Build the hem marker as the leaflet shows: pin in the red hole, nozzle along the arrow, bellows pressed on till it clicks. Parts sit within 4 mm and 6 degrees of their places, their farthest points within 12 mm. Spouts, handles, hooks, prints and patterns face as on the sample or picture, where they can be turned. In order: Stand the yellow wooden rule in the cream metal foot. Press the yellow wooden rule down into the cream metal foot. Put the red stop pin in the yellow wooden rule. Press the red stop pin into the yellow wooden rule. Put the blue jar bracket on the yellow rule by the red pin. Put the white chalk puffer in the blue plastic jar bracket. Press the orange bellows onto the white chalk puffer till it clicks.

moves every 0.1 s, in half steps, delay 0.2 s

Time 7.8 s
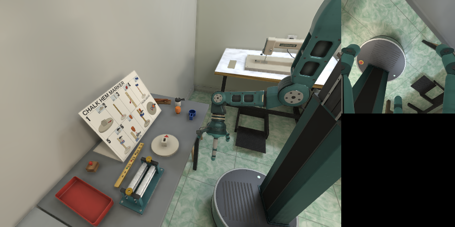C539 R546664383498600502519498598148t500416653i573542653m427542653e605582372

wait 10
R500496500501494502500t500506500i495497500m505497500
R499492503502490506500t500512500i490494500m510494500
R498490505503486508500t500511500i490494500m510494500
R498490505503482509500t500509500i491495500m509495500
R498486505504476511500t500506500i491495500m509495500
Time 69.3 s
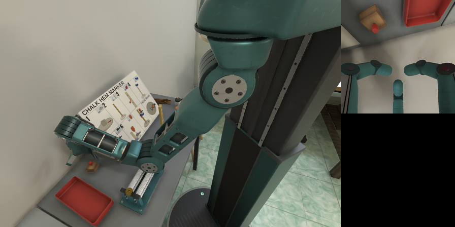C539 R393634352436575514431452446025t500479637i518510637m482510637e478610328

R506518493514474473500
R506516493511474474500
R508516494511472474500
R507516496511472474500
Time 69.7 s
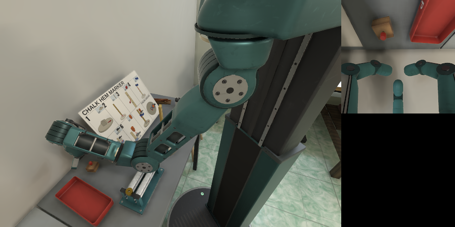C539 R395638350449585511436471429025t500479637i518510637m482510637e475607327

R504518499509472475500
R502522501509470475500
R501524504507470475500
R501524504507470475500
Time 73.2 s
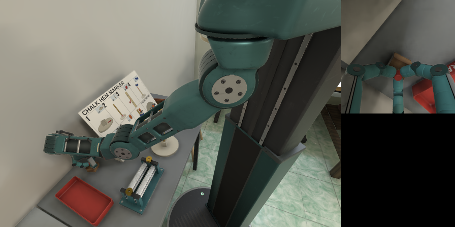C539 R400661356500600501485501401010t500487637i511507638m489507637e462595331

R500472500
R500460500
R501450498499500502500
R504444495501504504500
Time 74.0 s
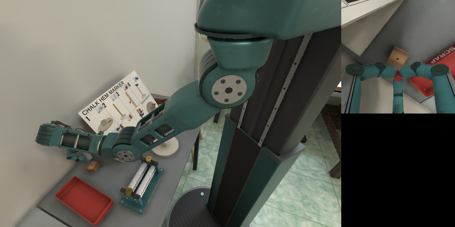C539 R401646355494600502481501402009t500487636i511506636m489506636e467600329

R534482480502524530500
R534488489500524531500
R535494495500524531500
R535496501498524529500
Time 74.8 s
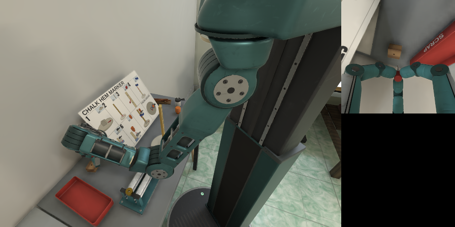C539 R413639350455589512452487413009t500487636i511506636m489506636e490617325

R537496500492524529500
R540492497490524528500
R541488495488522530500
R541486493488520530500
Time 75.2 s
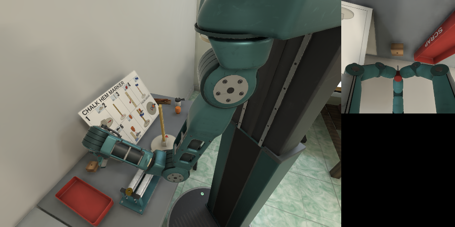C539 R420638351440578517441471424009t500487636i511506636m489506636e503621324

R543482493486520529500t500502499
R544478491484520529500
R544474489482520528500
R544470489482520526500
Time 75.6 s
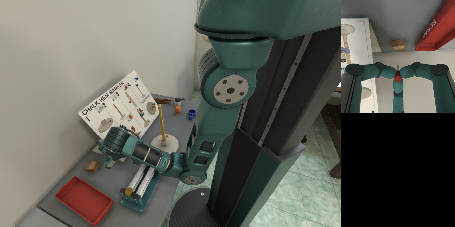C539 R429634349427566520439451437009t500487636i511506636m489506636e517624324

R540468490483516522500
R533472493486512519500
R524478494489510516500
R516484496493506511500
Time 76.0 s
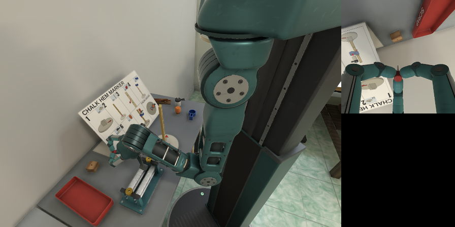C539 R437628347419554522442434452009t500487636i511506636m489506636e527625323

R509492498496502505500
hold
R500500500
hold
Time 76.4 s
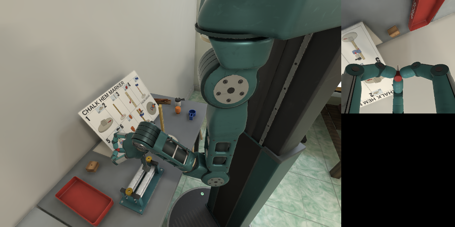C539 R440625347417550523445428457009t500487636i511506636m489506636e530624323

hold
B497500500
B490500502
B480500503
B469500505
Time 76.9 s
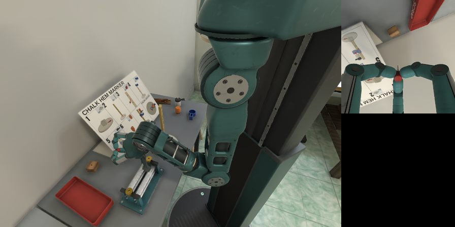C539 R441625347417550523445428457009t500487636i511506636m489506636e532625323

B458500507
B449499509
Ri496496496m504496497 B442499510
B436499510
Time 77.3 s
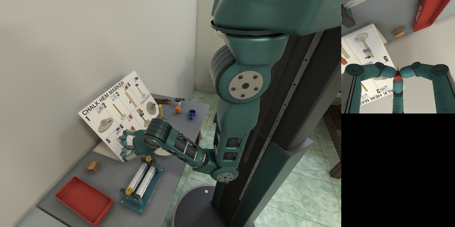C539 R453625352416550522445428456009t500487636i511506636m489506636e546625330

B432499509
Ri496496497m504496497 B430499510
Ri496496497m504496497 B429499510
Ri496496497m504496497 B430499510
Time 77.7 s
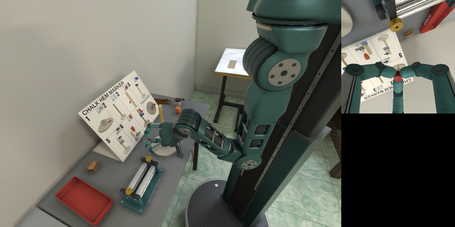C539 R476625361416550519447428455009t500487636i511506636m489506636e571625343

Ri496496497m504496497 B434499510
Ri496496497m504496497 B439500508
Ri496496497m504496497 B446500507
Ri496496497m504496497 B454500507
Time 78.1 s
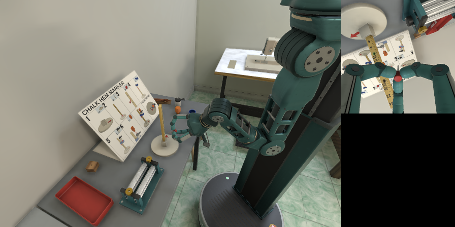C539 R502625371415550517449428453009t500487636i511506636m489506636e595625356

Ri496496497m504496497 B463500507
Ri496496497m504496497 B473500505
Ri496496497m504496497 B485500503
Ri496496497m504496497
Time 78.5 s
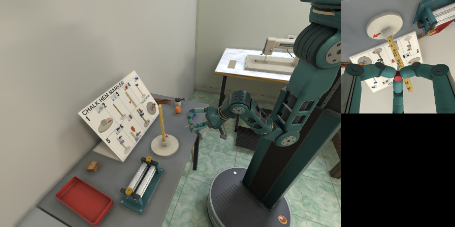C539 R517625379415550515449428452009t500487636i511506636m489506636e610625364

Ri496496497m504496497
R494502498500502500500i496496497m504496497
Ri496496497m504496497
R504498501i496496497m504496497
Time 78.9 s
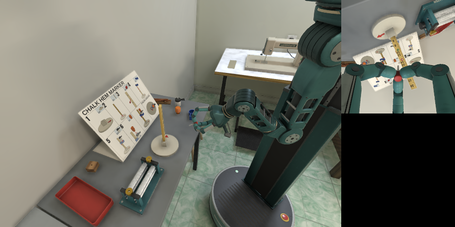C539 R519625379415550515449428452009t500487636i511506636m489506636e610625364

Ri496496497m504496497
Ri496496497m504496497
Ri496496497m504496497
Ri496496497m504496497
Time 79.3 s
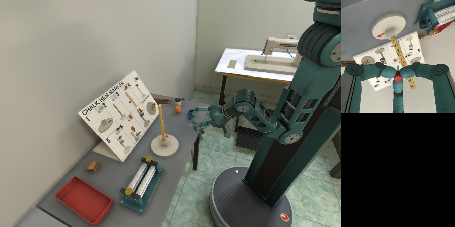C539 R519625380415550516449428453009t500487636i511506636m489506636e611625364

R500500500i496496497m504496497
Ri496496497m504496497
R500500500497502501500i496496497m504496497
R497502501495504502500i496496497m504496497
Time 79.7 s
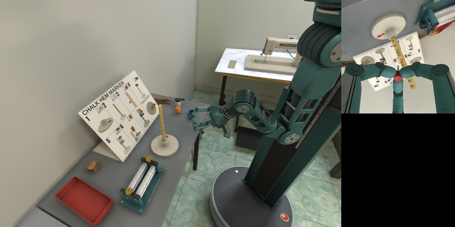C539 R519625379415550516449428453009t500487636i511506636m489506636e611625364

R495506502489506502500i496496497m504496497
R492510503483508504500i496496497m504496497
R488510504476512506500i496496497m504496497
R486510503471516508500i496496497m504496497
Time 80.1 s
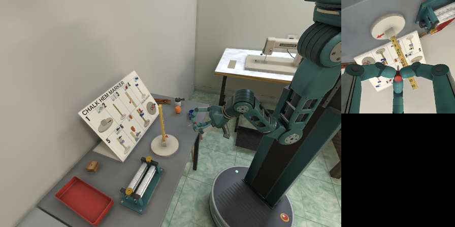C539 R518626380415550515449425458009t500487636i511506636m489506636e610625364

R485508505469518509500i496496497m504496497
R485508505468518511500i496496497m504496496
R485506505469516514500i496496497m504496496
R485508505469516514500i496496497m504496497
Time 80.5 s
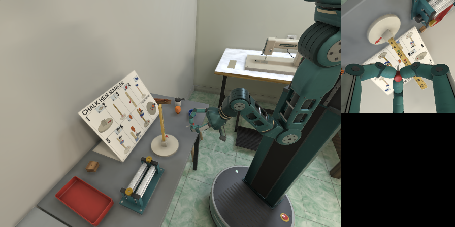C539 R515628381413547515450415481009t500487636i511506636m489506636e609625364

R487508506470514516500i496496497m504496497
R485506505471514519500i496496497m504496497
R486508503472512522500i496496497m504496497
R486508503472510523500i496496497m504496497
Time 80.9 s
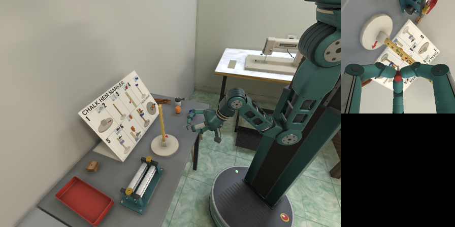C539 R512629382410541516459409505009t500487636i511506636m489506636e612624363

R485510505473510526500i496496497m504496497
R485508505475508527500i496496497m504496497
R485508505475506527500i496496497m504496497
R483508504476506529500i496496497m504496497
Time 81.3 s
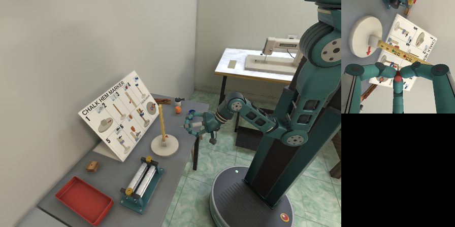C539 R508630383405528516477406526009t500487636i511506636m489506636e618624361

R477510504476504529500i496496497m504496497
R473508504479502528500i496496497m504496497
R465504508483502523500i496496497m504496497
R456504509487502517500i496496497m504496497
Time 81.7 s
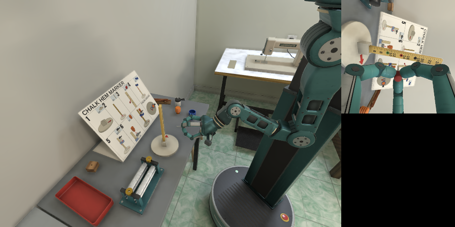C539 R504632384402511516497410543009t500487636i511506636m489506636e620623359

R459502508494500510500i496496497m504496497
R468502505i496496497m504496497
R482500502i496496497m504496497
Ri496496497m503496497
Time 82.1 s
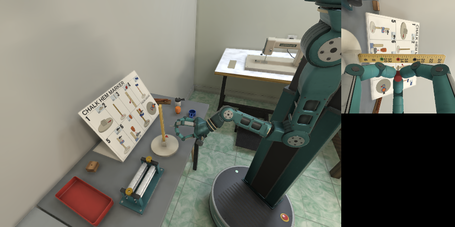C539 R496632385401502516507414550009t500487636i511506636m489506636e615624361

Ri496496497m503496497
Ri497496497m503496497
Ri497496497m504496497
R493500502i497496497m504496497
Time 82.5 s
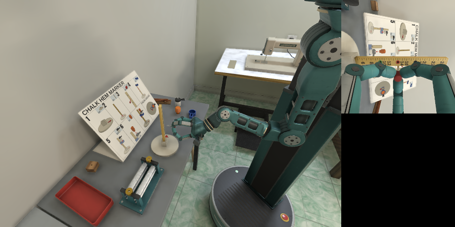C539 R495632385401502516507414550009t500487636i511506636m489506636e614624361

R486502503500498500500i497496497m504496497
R481502504500496500500i497496497m503496497
R481500504i497496497m503496497
R482500502i497496497m503496497
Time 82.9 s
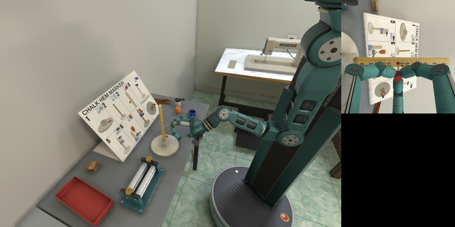C539 R492632386401502515506414550009t500487636i511506636m489506636e611624362

R487500501i497495497m503496497
R491500501507500498500i497495497m503496497
R496500500516500498500t500503499i497496497m503496497
R498500499525500497500i497496497m503496497
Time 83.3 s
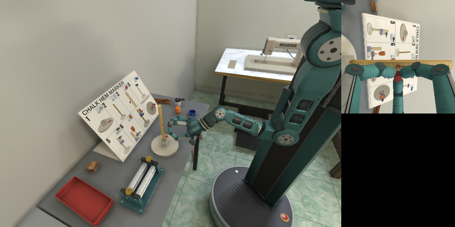C539 R489632386401502515506413548009t500487636i511506636m489506636e609625363

R497500501534500496500i497496497m503496497
R497500501539498493500i497496497m503496497
R497498501539500493500i497496497m503496497
R498498499539500493500i497496497m503496497
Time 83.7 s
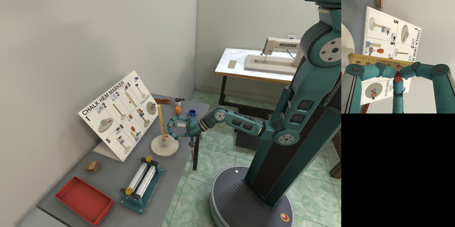C539 R489632386401502514502404528009t500487636i511506635m489506635e609625363

R498500499538500495500i497496497m503496497
R497500501538500495500t500503498i497496497m503496497
R497500501539500493500i497496497m503496497
R497500501539500493500i497496498m503496498
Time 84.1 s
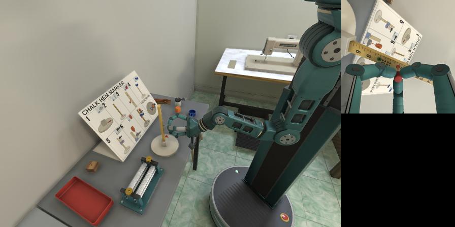C539 R489632386401501515499400501009t500487636i511506635m489506635e609625363

R496500499538500495500t500502499i497496498m503496498
R498500499525500497500i497496498m503496498
R498500499511500498500i497495498m503496498
Ri497495497m503496497
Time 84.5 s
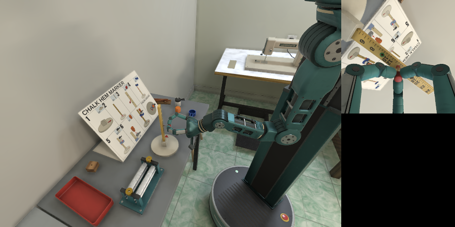C539 R489632386401501515495403476009t500487636i511506636m489506635e609625364

Rt500503498i497495497m503496497
Rt500502499i497496498m503496498
Rt500501499i499498499m501498499
Rt500499500i501500500m499500500
Rt500499500
Rt500498500i502501500m498501500
Rt500497500i502501500m498501500
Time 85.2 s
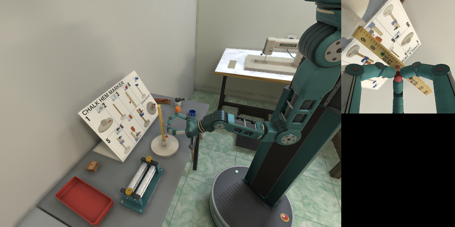C539 R489632386401502515495403475012t500486636i512507636m488507636e609625364

Rt500495500i504502500m496502500
Rt500495500i504503500m496503500
Rm496502501
Ri502501501
hold
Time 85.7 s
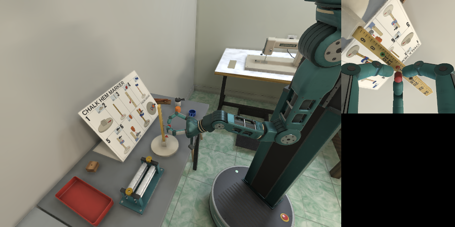C539 R489632386401502515495403475022t500480636i516509636m484509636e609625364

R506500500
R515500499t500500501
R527500496
R539498493
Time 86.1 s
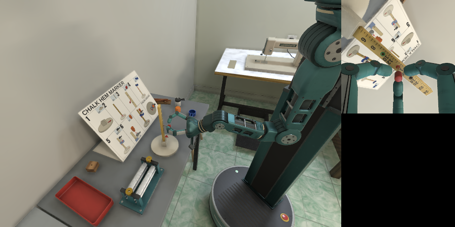C539 R490632386401502515495403475024t500479636i517510637m483510636e611624363

R537498493
R527498496
R514500497
hold
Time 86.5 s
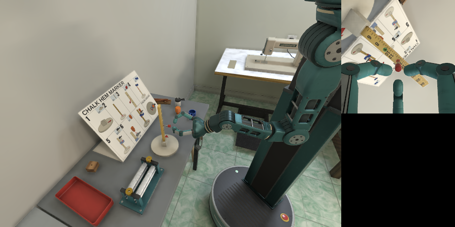C539 R497632385401502515495403475024t500479637i517510637m483510636e617624362

hold
hold
Rt500495504i505503504m495503504
Rt500482512i520511514m481511514
Rt500455517i539523517m461523517
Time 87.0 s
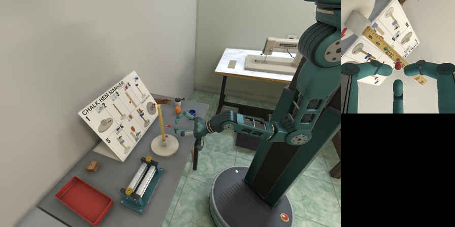C539 R497632385401502515495403475025t500479637i518510637m482510637e618624362

Rt500447511i547527510m453527510
Rt500459502i533519502m467519502
Rt500479498i519511498m481511498
Rt500492498
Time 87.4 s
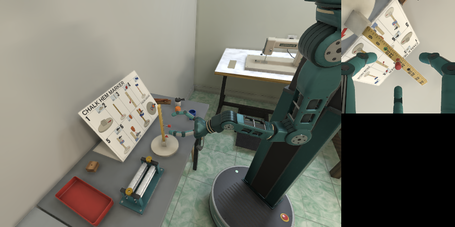C539 R497632385401502515495403475125t500429655i561535655m439535655e618624362

Ri503502499
Rt500503500i499500500m501499500
R500500500497500497500t500512500i494496500m507496500
R500502500492502493500t500514500i490494500m510494500
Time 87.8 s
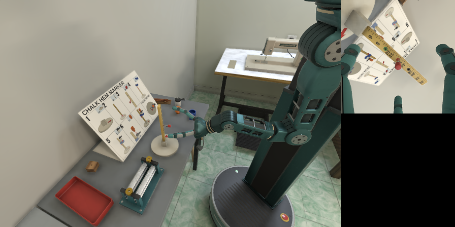C539 R497632385401502515495403475148t500416653i573542653m427542653e618624362

R497502501489502489500i491495499m509495499
R496502500486502486500t500506499i492495499m509495499
R496502500482502480500t500504500i491495500m509495500
R494504500478504474500t500504500i490494500m510494500
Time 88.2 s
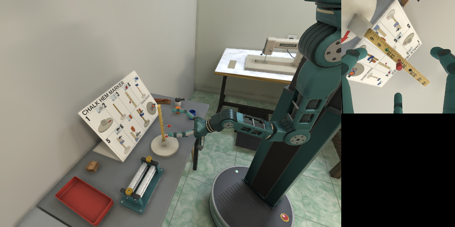C539 R497633385402508515489403480125t500430653i562536653m438536653e615624363

R494504500476506474500t500505500i490494500m511494500
R494504500474508473500t500507500i491495500m504498500
R492506499473510475500t500508500i496498500m504498500
R493506497473510475500t500508500i497498500m503498500
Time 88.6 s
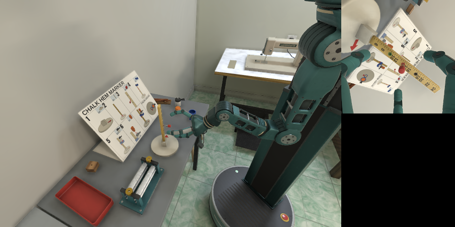C539 R496634385405527516472404497103t500436652i550529653m451529652e605625364

R493510495473512477500t500498500i497498500
R491512495472514479500t500501500i491495499m509495499
R492516493472516479500i500500499m501500500
R493516491471518480500t500505500i502501500
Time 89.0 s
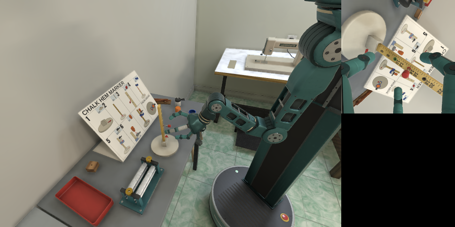C539 R495636384413546516457412518093t500442653i545526653m454527652e594624367

R494516487470520482500
R494516487472522485500
R497514486473524487500t500501500
R499514485475524488500
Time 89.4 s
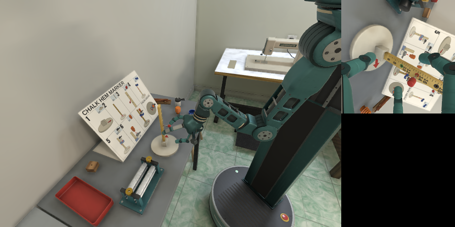C539 R494640382422561516450424542090t500446653i545526652m454526652e586622368

R500510483475526488500
R502506484476528489500
R502502484478530490500
R503498482480532490500
